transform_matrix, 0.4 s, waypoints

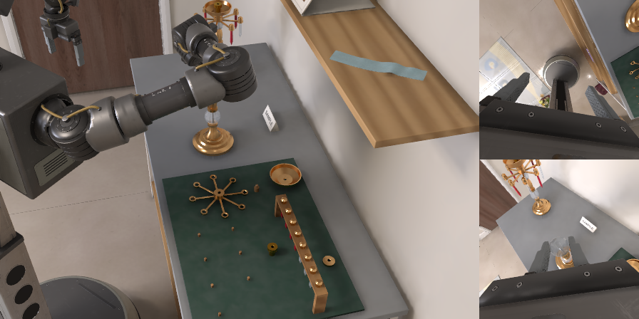R 629 -220 320, 68 21 -70, 29 -96 0, 36. L 368 121 364, 0 0 -100, 0 -100 0, 110. Base. Camera -570 -1138 1312, 61 41 -68, 57 -82 1
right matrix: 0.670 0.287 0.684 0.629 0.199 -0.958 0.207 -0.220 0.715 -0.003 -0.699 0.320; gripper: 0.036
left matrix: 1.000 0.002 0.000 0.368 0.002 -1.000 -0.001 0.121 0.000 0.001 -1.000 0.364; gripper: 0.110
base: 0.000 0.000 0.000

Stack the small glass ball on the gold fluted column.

right matrix: 0.667 0.288 0.687 0.633 0.198 -0.958 0.209 -0.217 0.718 -0.003 -0.696 0.321; gripper: 0.000
left matrix: 1.000 0.001 0.000 0.368 0.001 -1.000 -0.001 0.120 0.000 0.001 -1.000 0.364
